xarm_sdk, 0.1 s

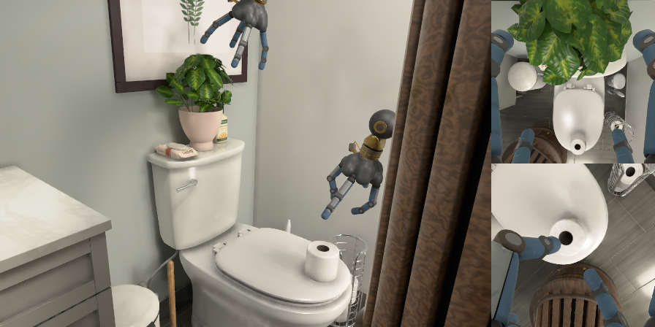R 544 -153 708, 27 16 -95, -76 -57 -31, 53, tips 0 -37 179, 146 0 158, 0 36 179, -146 0 158. L 879 140 1151, 32 34 -89, 95 -17 27, 195, tips 0 109 179, 109 0 179, 0 -109 179, -109 0 179. Camera -375 420 1167, 92 -24 -31, -25 -97 2
right.set_servo_cartesian([544.2, -153.2, 707.9, -161.7, -2.1, -54.1])
right.set_gripper_position(231)
right.move_thumb(0.0, -36.6, 178.9)
right.move_index(145.6, 0.0, 157.8)
right.move_middle(0.0, 36.1, 179.0)
right.move_ring(-145.5, 0.0, 157.8)
left.set_servo_cartesian([879.1, 139.8, 1151.4, 162.9, -22.0, 86.3])
left.set_gripper_position(850)
left.move_thumb(0.0, 109.4, 179.1)
left.move_index(109.0, 0.0, 179.4)
left.move_middle(0.0, -109.0, 179.2)
left.move_ring(-108.5, 0.2, 179.3)

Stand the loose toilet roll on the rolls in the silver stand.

right.set_servo_cartesian([531.2, -131.1, 703.1, -160.5, -0.9, -60.8])
right.set_gripper_position(232)
right.move_index(146.5, 0.0, 157.0)
right.move_middle(0.0, 36.1, 179.5)
right.move_ring(-146.5, 0.0, 157.0)
left.set_servo_cartesian([843.4, 114.9, 1154.9, 163.6, -21.8, 86.1])
left.move_thumb(0.0, 109.0, 179.6)
left.move_index(109.0, -0.1, 179.5)
left.move_middle(0.1, -109.0, 179.3)
left.move_ring(-109.4, 0.3, 178.8)
